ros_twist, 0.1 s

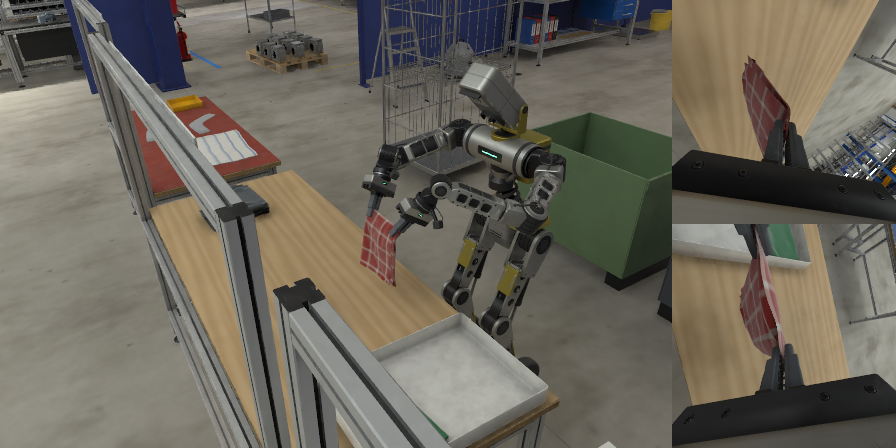R 629 -6 1104, 56 31 -77, 82 -5 58, 4. L 638 137 1104, 52 -37 -77, 82 -5 58, 5. Base. Camera 1467 1268 1977, -41 -75 -51, -86 51 -6

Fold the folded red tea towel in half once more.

right_twist: {linear: {x: 0.005, y: -0.004, z: -0.005}, angular: {x: 0.00, y: 0.00, z: 0.00}}
right_gripper: {position: 0.003}
left_twist: {linear: {x: 0.000, y: 0.000, z: 0.000}, angular: {x: 0.00, y: 0.00, z: 0.00}}
left_gripper: {position: 0.004}
cmd_vel: {linear: {x: 0.000, y: 0.000}, angular: {z: 0.00}}
